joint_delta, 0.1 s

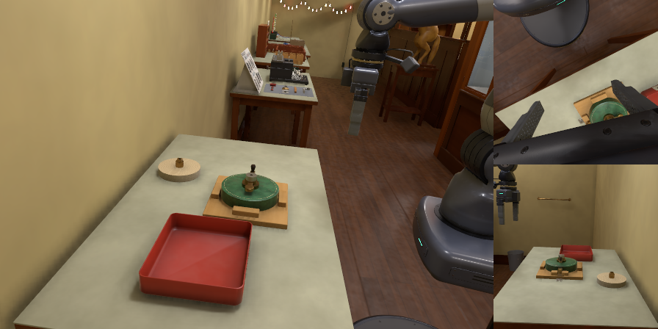R joints -13 6 95 0 79 13, 381 75 225, 0 0 -100, 0 100 0, 110. Torso joints 481. Base. Camera 411 865 440, 23 -88 -41, -95 -29 8

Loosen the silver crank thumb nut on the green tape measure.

R500500500500501500500 B553491500
